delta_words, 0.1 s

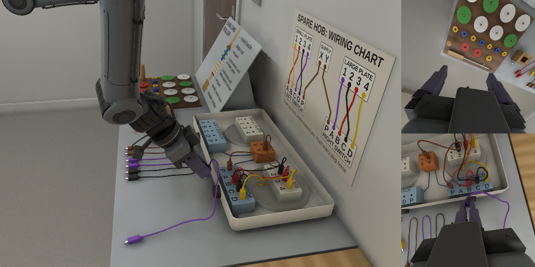R 10 486 604, 57 81 13, 20 1 -98, 11. L -253 374 1256, 0 100 0, 40 0 -91, 94. Base. Camera 589, 1 54 84, 100 -1 0

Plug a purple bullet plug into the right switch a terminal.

R right 30 down 2 away 19 tipaway 1 tipright 7 close 11 L right 0 B500500500
